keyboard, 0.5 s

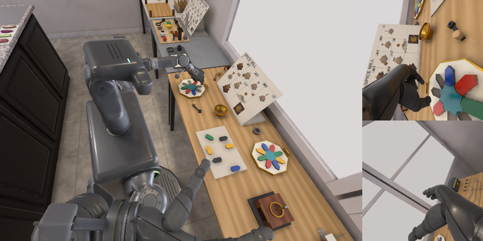R 89 258 46, 79 -3 61, 61 2 -79, 96, tips 15 -12 123, 21 106 124, 4 106 125, -13 107 122, -28 104 102. L 176 798 910, 27 88 39, -82 1 57, 20, tips 15 -22 124, 15 -71 126, 6 -43 73, -10 -40 64, -22 -39 59. Base. Camera 1695, 5 82 58, 100 -6 0

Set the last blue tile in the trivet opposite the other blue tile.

L> d33 r20 s115 k1 e8 j1 ring 0 0 1
